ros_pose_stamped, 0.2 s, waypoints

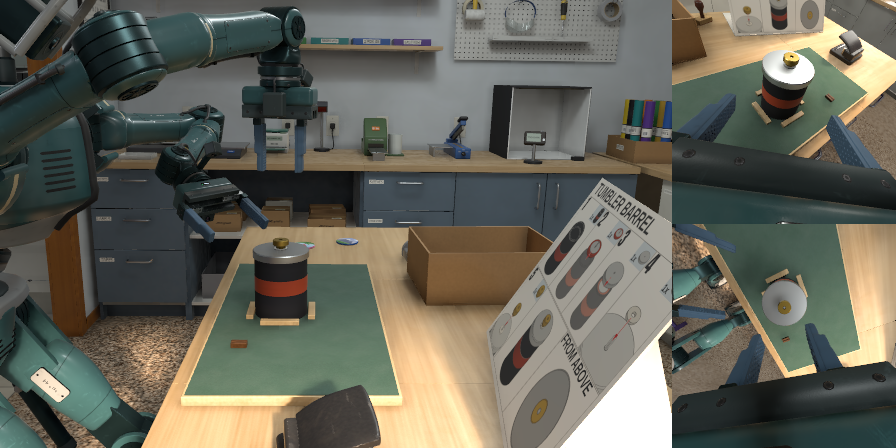R 482 -59 268, -1 1 -100, 98 -18 -1, 50. L 397 25 142, 65 -62 -43, -70 -72 -2, 110. Base. Camera 548 -1036 408, 2 97 -24, 100 -2 1
right_pose: {position: {x: 0.4816, y: -0.0586, z: 0.2684}, orientation: {x: -0.769, y: -0.639, z: 0.001, w: 0.004}}
right_gripper: {position: 0.0504}
left_pose: {position: {x: 0.3966, y: 0.0252, z: 0.1418}, orientation: {x: 0.782, y: -0.323, z: 0.497, w: 0.193}}
left_gripper: {position: 0.1100}
base: {forward: 0.0000, left: 0.0000, turn_left: 0.000}

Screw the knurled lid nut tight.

finished: true
